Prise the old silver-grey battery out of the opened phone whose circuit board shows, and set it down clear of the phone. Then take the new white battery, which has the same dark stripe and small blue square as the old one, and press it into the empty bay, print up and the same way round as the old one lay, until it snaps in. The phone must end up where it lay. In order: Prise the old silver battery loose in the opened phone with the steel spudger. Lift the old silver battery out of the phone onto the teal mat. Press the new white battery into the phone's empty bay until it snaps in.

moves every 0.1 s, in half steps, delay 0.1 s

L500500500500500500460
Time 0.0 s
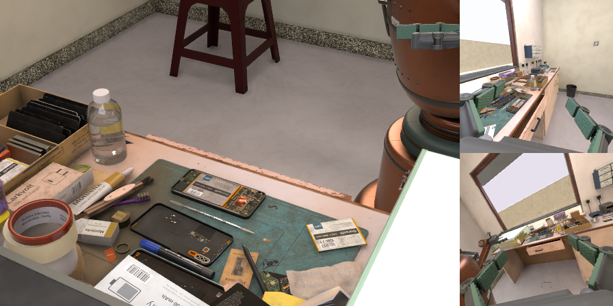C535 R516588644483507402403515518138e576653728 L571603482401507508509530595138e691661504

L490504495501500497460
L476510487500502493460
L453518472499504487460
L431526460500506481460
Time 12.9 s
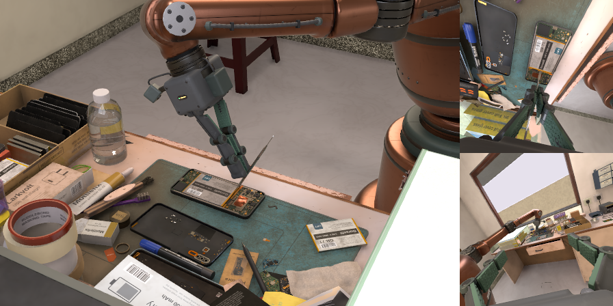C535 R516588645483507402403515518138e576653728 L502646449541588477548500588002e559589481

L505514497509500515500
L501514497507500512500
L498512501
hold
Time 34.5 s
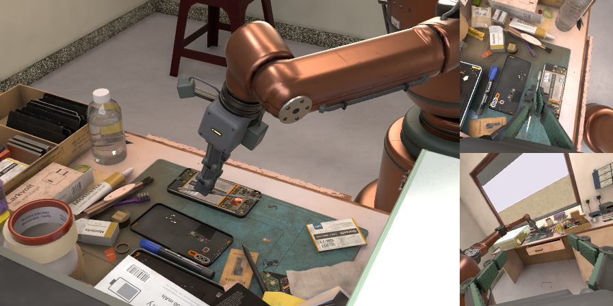C535 R516588644483507402403515518138e576653728 L489649442473595517550499586002e589590461

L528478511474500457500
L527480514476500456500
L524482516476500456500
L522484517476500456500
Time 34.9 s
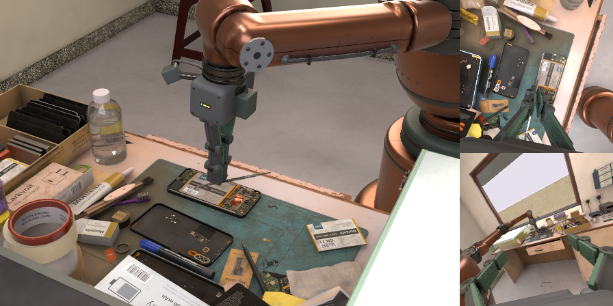C535 R516588644483507402403515518138e576653728 L494645444496600503550500587002e579587466

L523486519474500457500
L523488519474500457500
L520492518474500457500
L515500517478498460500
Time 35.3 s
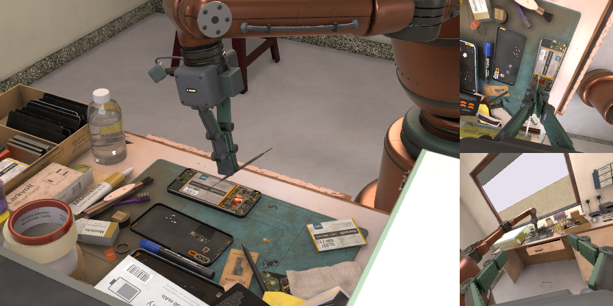C535 R516588644483507402403515518138e576653728 L497642447520597489549500587002e568585474

L509508515481498465500
L507514512484500473500
L503516510488500479500
L500514504
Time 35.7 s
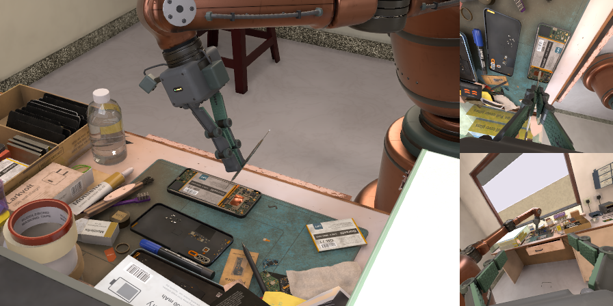C535 R516588644483507402403515518138e576653728 L499643449542588477548500588002e556587484

L499508503497500495500
hold
hold
hold
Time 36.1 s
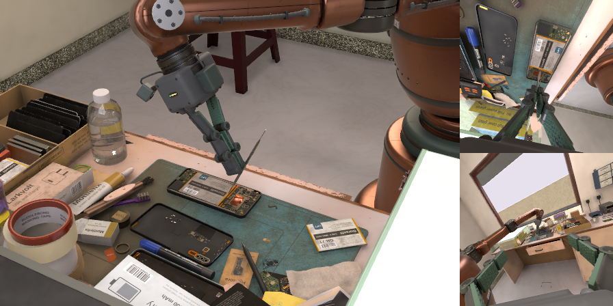C535 R516588644483507402403515518138e576653728 L499645450545586475548500587002e554587486

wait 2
L500502500
L498506501
L498508501
L500510500
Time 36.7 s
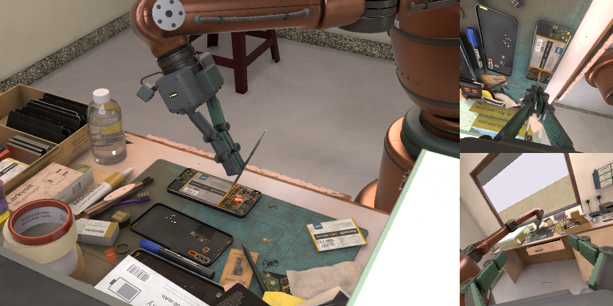C535 R516588644483507402403515518138e576653728 L499645450545586475548500587002e554588486

L501510502
L501512502
L500498500
hold
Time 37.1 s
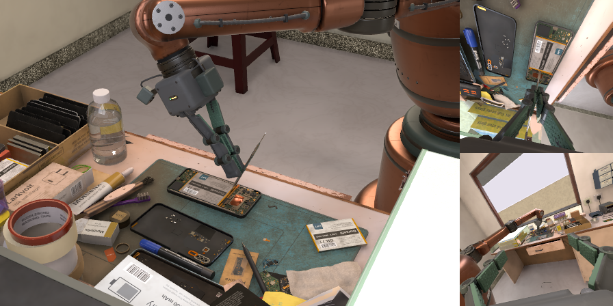C535 R516588644483507402403515518138e576653728 L499646450545586475548500588002e554588486

hold
L502498499
hold
hold
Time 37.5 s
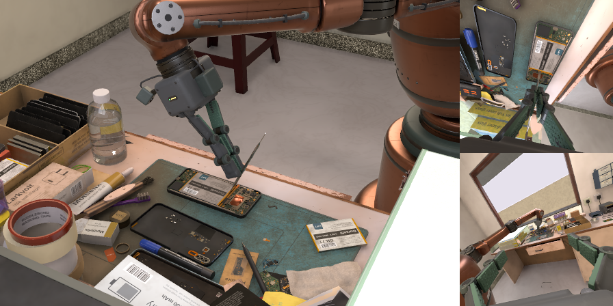C535 R516588644483507402403515518138e576653728 L499646450545586475548500587002e554588486

L499500503
L498498504
hold
L497500502
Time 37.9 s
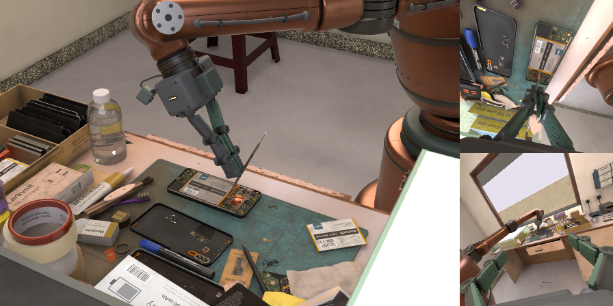C535 R516588644483507402403515518138e576653728 L499646450545586475548500587002e554588486

L498502501
L498504501
L500506500501500502500
L500508500502500503500
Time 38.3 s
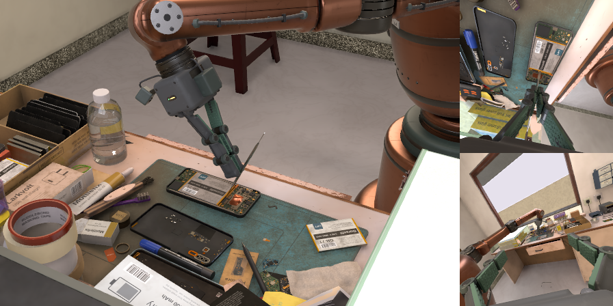C535 R516588644483507402403515518138e576653728 L499647450545586475548500587002e553589487

hold
hold
hold
hold
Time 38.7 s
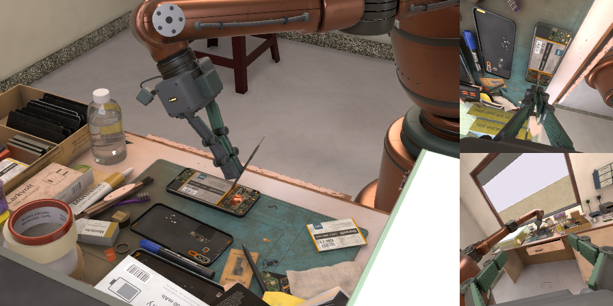C535 R516588644483507402403515518138e576653728 L499647450544587476548500588002e554589486

hold
L502500499
hold
L502498499
L503496498
L503494498
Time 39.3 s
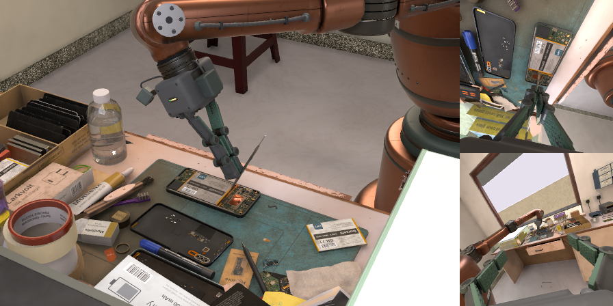C535 R516588644483507402403515518138e576653728 L499647450544587476548500587002e554589486

L505490497
L506488499
hold
hold
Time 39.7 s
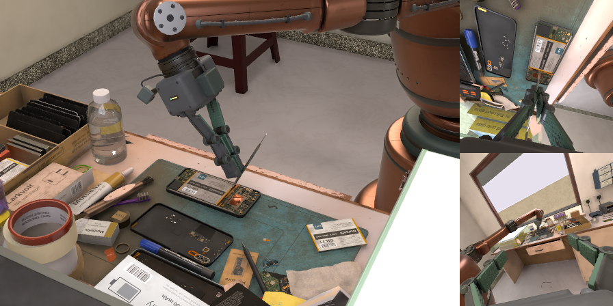C535 R516588644483507402403515518138e576653728 L499646450544587476548500587002e555588485

L502498499
hold
hold
L498502501501500502500
L498508501502500503500
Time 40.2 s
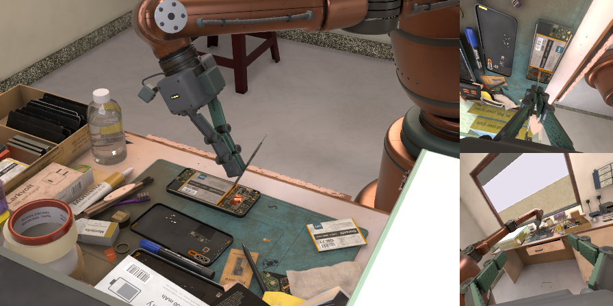C535 R516588644483507402403515518138e576653728 L500646449544587476548500587002e555588485

L498512501504500507500
L502512499505500509500
L501510502
hold
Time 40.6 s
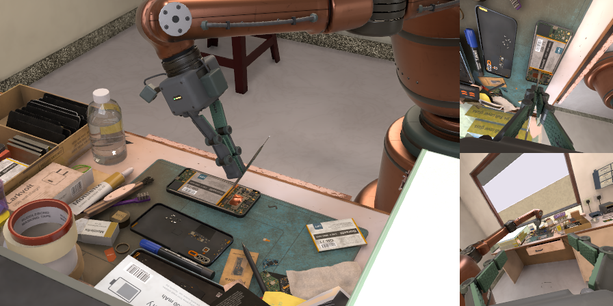C535 R516588644483507402403515517138e576653728 L500647449541589478548500588002e557588483

hold
L497508502
hold
hold
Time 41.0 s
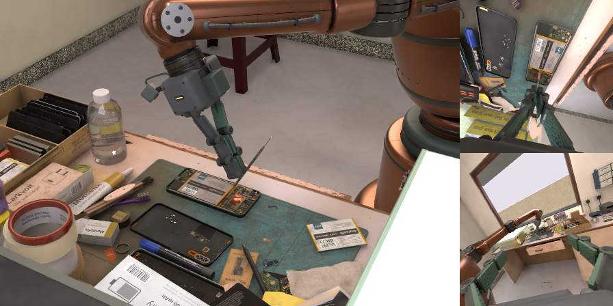C535 R516588644483507402403515518138e576653728 L500647449540589478548500588002e558588482

L500510500503500505500
L502510499505500509500
L502510499505500509500
L500510500504500507500
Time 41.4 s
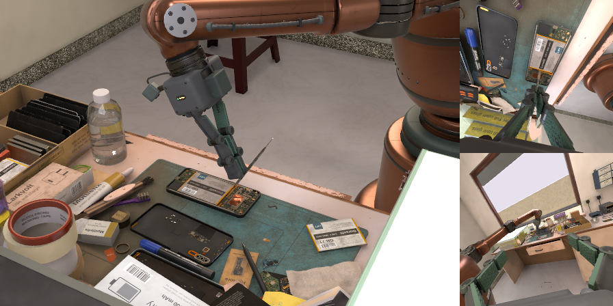C535 R516588644483507402403515518138e576653728 L500647449538590480548500588002e560588480

hold
hold
hold
L498510501503502505500
L500512500505502509500
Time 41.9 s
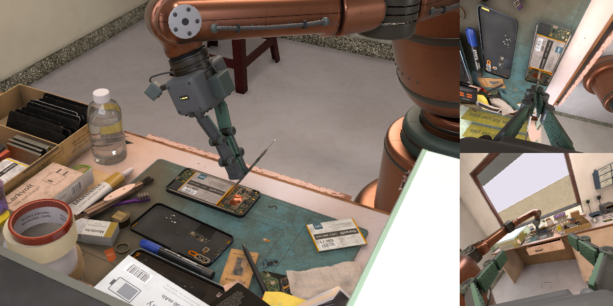C535 R516588644483507402403515518138e576653728 L501647449537591480548500588002e562587479

hold
hold
L497510502502500503500
L497510502
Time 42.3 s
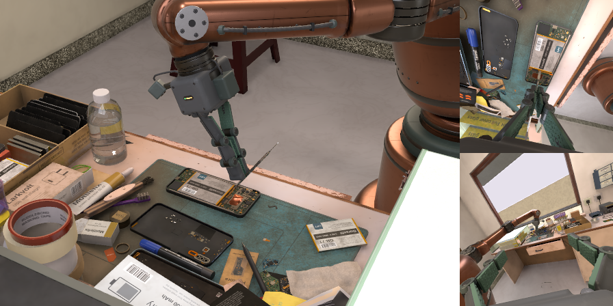C535 R516588644483507402403515518138e576653728 L501647449534592481548500588002e564587477

hold
hold
L494502501500500496500
L492496502497500490500
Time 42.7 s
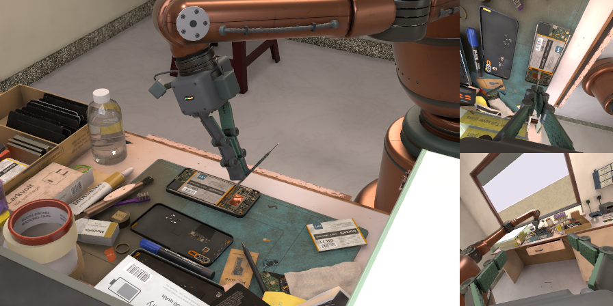C535 R516588644483507402403515518138e576653728 L501647449533593482548500588002e565587476

L487496505491500485500
L486496508490502483500
L491496508
L494500506
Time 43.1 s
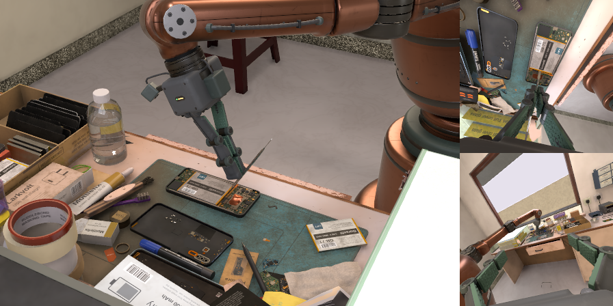C535 R516588644483507402403515518138e576652728 L499647450541589478548500588002e556588484

L498506501
L500508500502500503500
hold
L503502501
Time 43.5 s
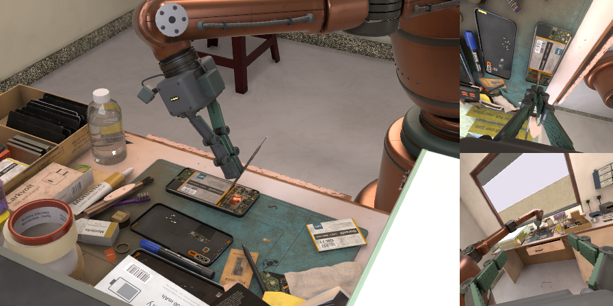C535 R516588644483507402403515517138e576652728 L499647450542588477549500587002e556588484

hold
hold
hold
L500500500499500498500
L498498501498500497500
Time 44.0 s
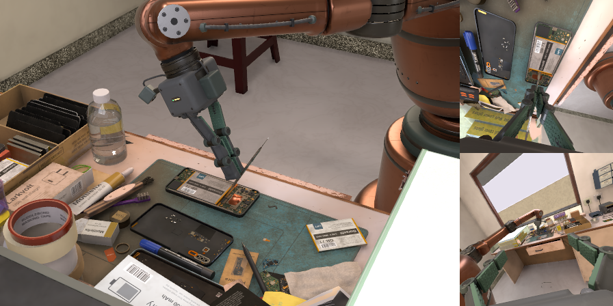C535 R516588644483507402403515518138e576653728 L499648450541588477549500587002e557588483

L498498501497500495500
L498496501497500495500
L500494500
L503492498
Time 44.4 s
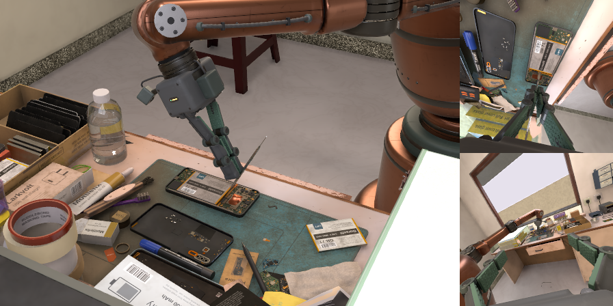C535 R516588644483507402403515518138e576653728 L498647450543587476548500587002e555588486

L505492497
L510490497501500502500
hold
hold
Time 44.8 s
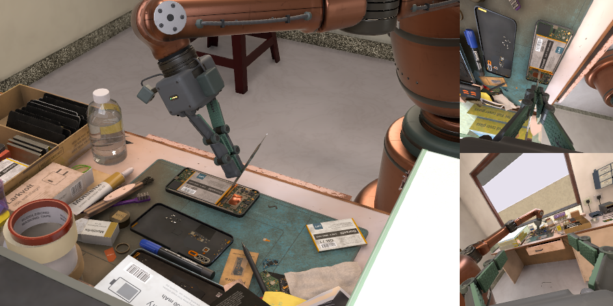C535 R516588644483507402403515518138e576653728 L499646450543587476549500587002e555588485

L502498499501500502500
hold
L500498500
hold
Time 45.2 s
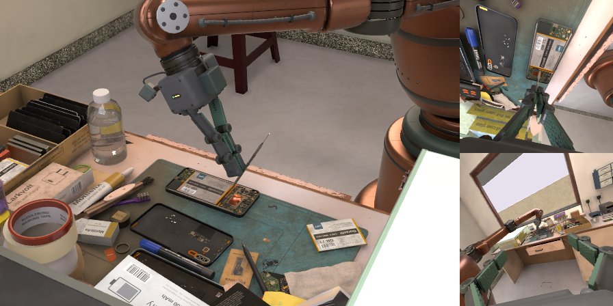C535 R516588644483507402403515518138e576653728 L500646449542587477549500587002e557587484

L502498499
L502494499
L509488495502500503500
L516482488507500512500
L516482484513500522500
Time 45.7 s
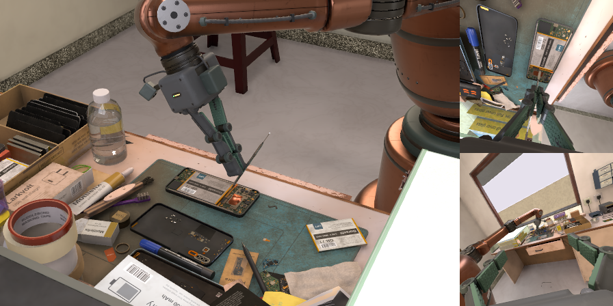C535 R516588644483507402403515518138e576653728 L500645449542588477549500587002e557587483

L505488481519500531500
L491494482523500538500
L482502485524500539500
L477506486523500542500
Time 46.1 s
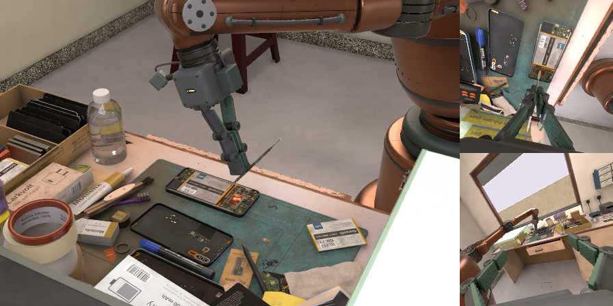C535 R516588644483507402403515517138e576653728 L501643446528595485549500587002e567585474

L476510487523500542500
L476512487524500544500
L474514488526502543500
L474516488526502543500
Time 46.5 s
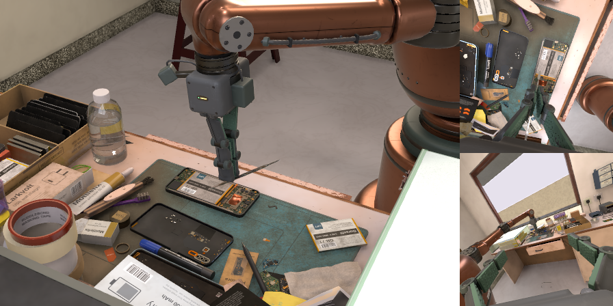C535 R516588644483507402403515518138e576653728 L497645444505600498549500587002e578586467

L472518489523502542500
L470520490523500542500
L469520491523500542500
L470524492523500542500
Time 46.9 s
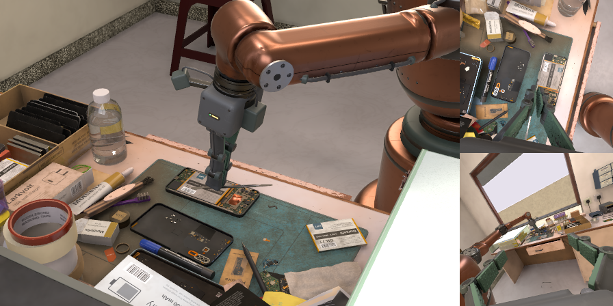C535 R516588644483507402403515517138e576653728 L492648442481598511550500587002e587589462

L473532493522500540500
L479538492520500537500
L487542494519500531500
L494542494514500524500
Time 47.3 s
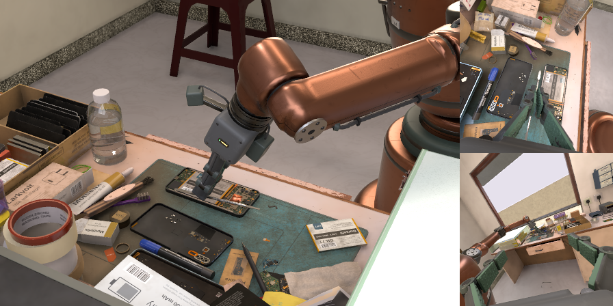C535 R516588644483507402403515517138e576653728 L487652441460589523550500586002e595593459

L499536498
L500528500
hold
hold
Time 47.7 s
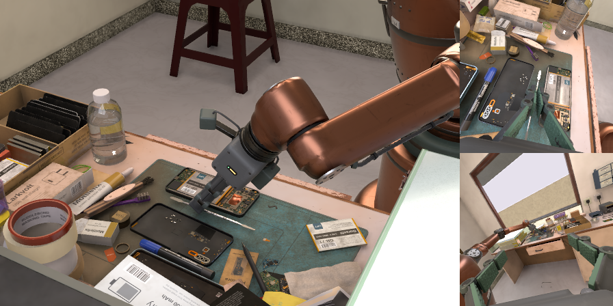C535 R516588644483507402403515518138e576653728 L487658440451582529550500586002e599597457

hold
hold
hold
L502500499501500502510
L502498499501500502505
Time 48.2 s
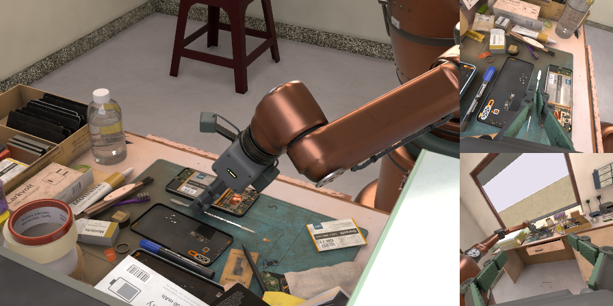C535 R516588644483507402403515518138e576653728 L487659440451582529550500586002e599597457

hold
L500498500
L499492503500498500500
L499480503498492501500
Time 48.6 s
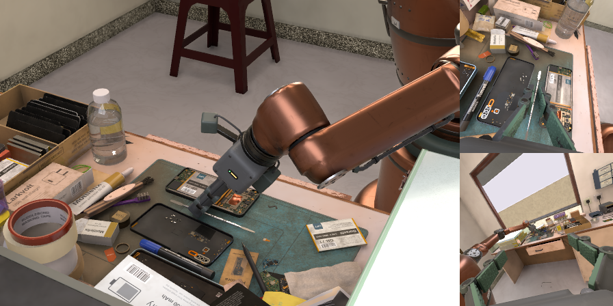C535 R516588644483507402403515518138e576653728 L487659440450582529550500586011e599597457

L501468502498480501500
L502464503499464503500
L501466506499450503540
L503470512499440505540
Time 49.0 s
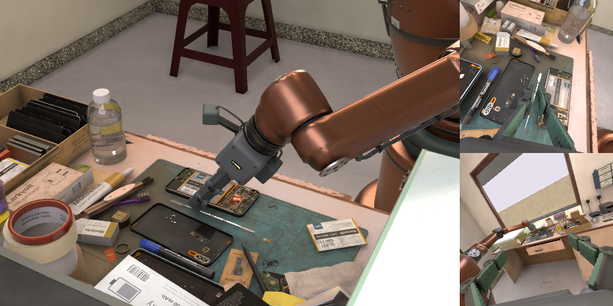C535 R516588644483507402403515518138e576653728 L487656440447582524542501591011e603592457

L502476520499434505540
L503482528499434505540
L503488533500434507540
L502492534500436507540
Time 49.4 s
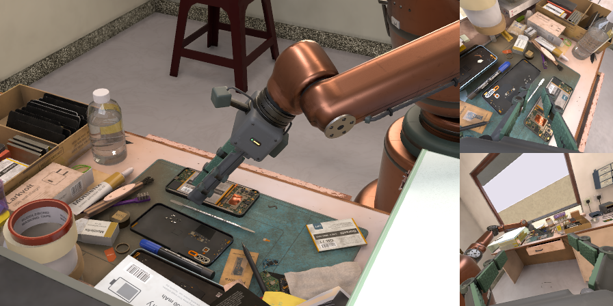C535 R516588644483507402403515517138e576653728 L487652443441580502507502600033e610579457

L502496534501436506540
L500498535500436504537
L501500532500432504500
L500500531499430505500
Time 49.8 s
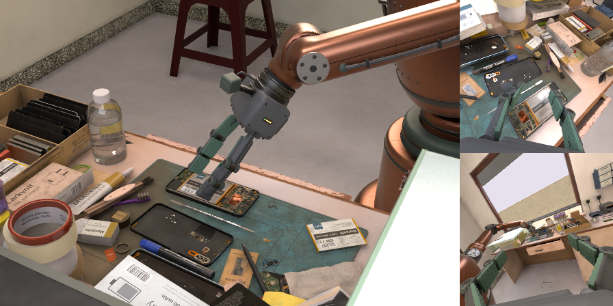C535 R516588644483507402403515518138e576653728 L487651449441578481471502596069e610576458

L499500529497428507500
L498506527497430507500
L498514524497432507500
L500518519498438504500e424558513
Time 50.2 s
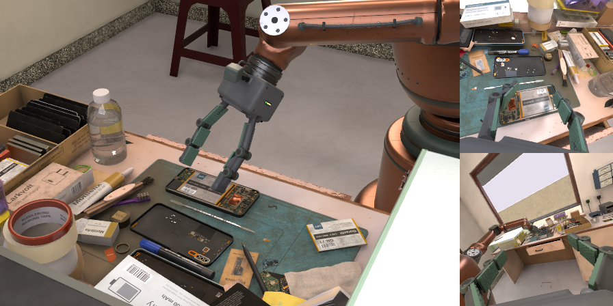C535 R516588644483507402403515518138e576652728 L487652455452576456433501574088e599587458

L501520513498448504500
L501520506499462503500
L502518503499474503500
L503510501498484501500
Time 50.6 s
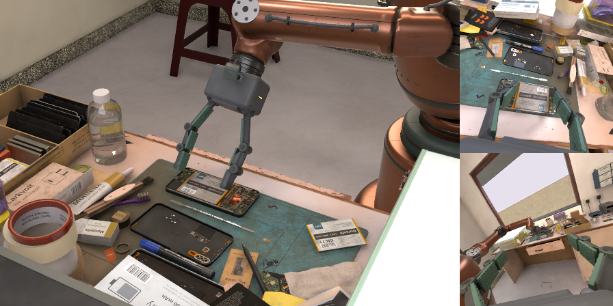C535 R516588644483507402403515518138e575653728 L487655457465574443415499552088e589593461

hold
hold
hold
hold
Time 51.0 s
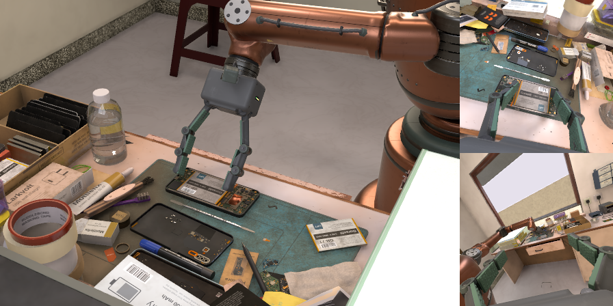C535 R516588644483507402403515518138e575653728 L487656457468574441412499548088e587595461

L503504501
L503510501
L504514500
L502514499
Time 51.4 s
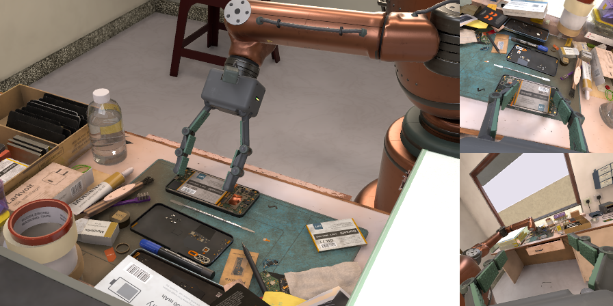C535 R516588644483507402403515518138e575653728 L487657457468574441412499548088e588595461

L500512500
L499508498
hold
hold
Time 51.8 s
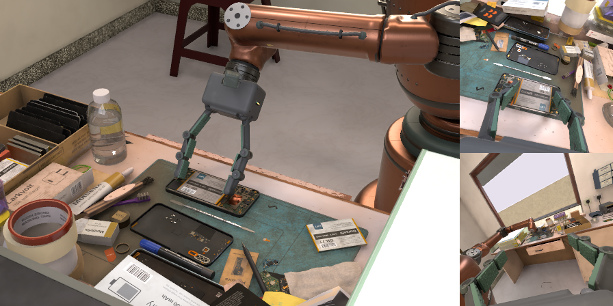C535 R516588644483507402403515518138e575653728 L487659457468574441412500548088e587596461

hold
L501506497503502501490
L501506497503502501490
hold
L497508499500500500497
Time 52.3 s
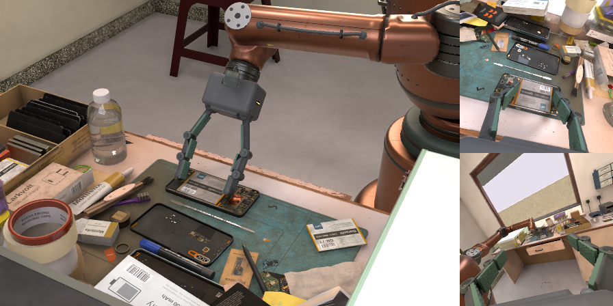C535 R516588644483507402403515518138e575653728 L488658457468574441412500548083e588595461

L499508498500500500500
hold
hold
hold
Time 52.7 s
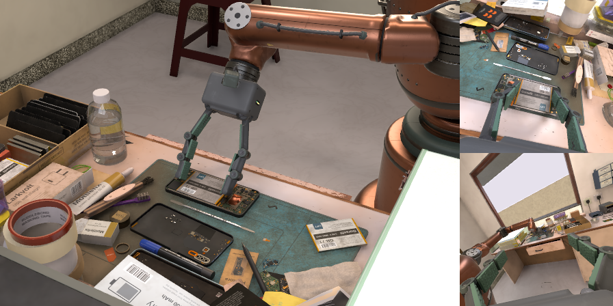C535 R516588644483507402403515518138e575653728 L487658457468574441412500548081e587595461

hold
L500504500
L500502500
L500500500
L501498502
hold
L501496502
L501494502
L502492499
L502490499
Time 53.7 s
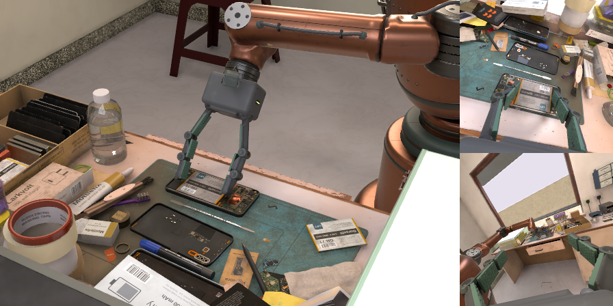C535 R516588644483507402403515518138e575653728 L487658458467574442412499548081e588595461

L502490499
hold
hold
hold
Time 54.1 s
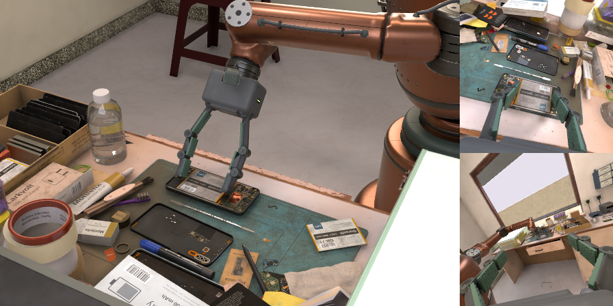C535 R516588644483507402403515518138e575653728 L487657457467574442412499548081e588595461

L503498501
L506498499
L510498497
L511500496
L511500496
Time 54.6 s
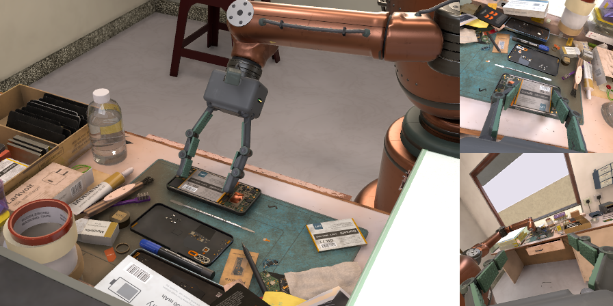C535 R516588644483507402403515518138e575653728 L489657457467574442412499548081e589594461

L511502496
L508502498
L506504499
L502506499
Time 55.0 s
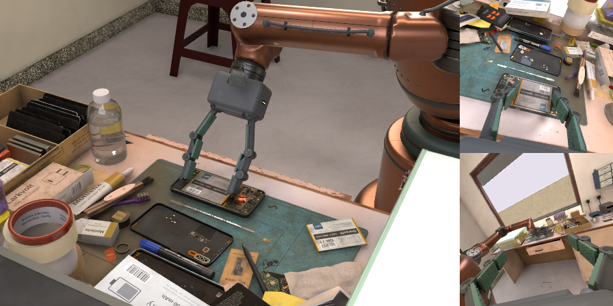C535 R516588644483507402403515518138e575653728 L490658456467574442412499548081e590593460

L502506499
L500506500
L500510500501500502500
L499512498
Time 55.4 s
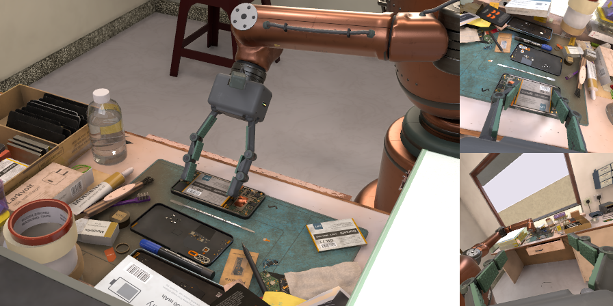C535 R516588644483507402403515518138e575653728 L490658456467574441412499548080e590594460

L499516498
hold
hold
L499514498
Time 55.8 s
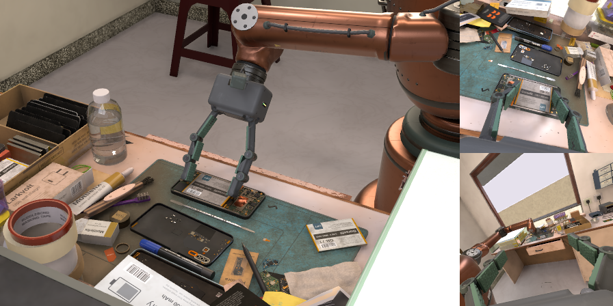C535 R516588645483507402403515518138e576653728 L490658456467574441412499548081e590594460

L500514500504500502500
L500512500
hold
L500510500
hold
L500510500505500504500
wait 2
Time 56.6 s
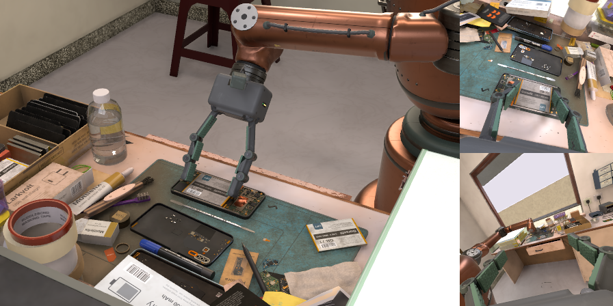C535 R516588644483507402403515518138e575653728 L490658456467574441412498548080e590594460

hold
L500508500500502500506
L501504502
L503502501501500497500
